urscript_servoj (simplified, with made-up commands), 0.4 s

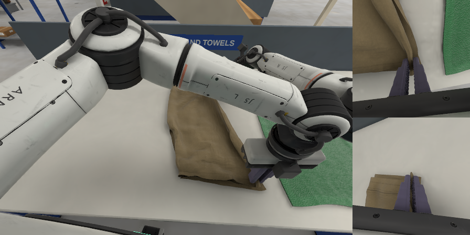R joints 84 11 -94 34 -60 49 13, 731 -41 833, 37 56 -74, 7 -81 -58, 6. L joints 101 -18 -101 83 -78 72 104, 317 -189 835, 1 -10 -100, 10 -99 10, 10. Torso joints 279. Base. Head 9 49. Camera 147 12 1246, 65 10 -75, 15 -99 0
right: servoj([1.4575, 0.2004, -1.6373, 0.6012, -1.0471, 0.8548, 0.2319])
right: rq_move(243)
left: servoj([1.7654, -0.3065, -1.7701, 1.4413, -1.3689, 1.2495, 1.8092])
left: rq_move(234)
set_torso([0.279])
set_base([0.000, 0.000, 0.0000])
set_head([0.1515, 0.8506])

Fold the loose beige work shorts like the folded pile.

right: servoj([1.4435, 0.1802, -1.6277, 0.5518, -1.0393, 0.8610, 0.1979])
right: rq_move(240)
left: servoj([1.7178, -0.3091, -1.7607, 1.4325, -1.4187, 1.2648, 1.8153])
left: rq_move(241)
set_base([0.000, 0.000, -0.0003])
